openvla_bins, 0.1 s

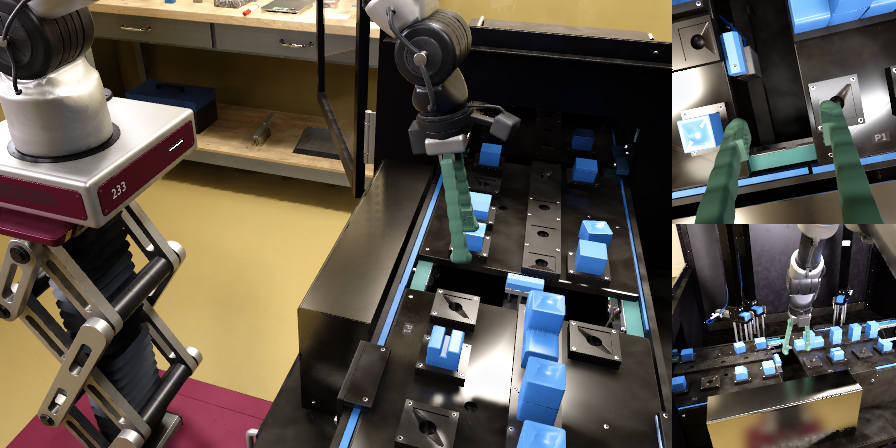R 176 18 779, 24 86 46, -32 52 -79, 63. Camera 706, 0 -83 -55

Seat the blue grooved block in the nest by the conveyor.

122 137 114 128 128 128 166
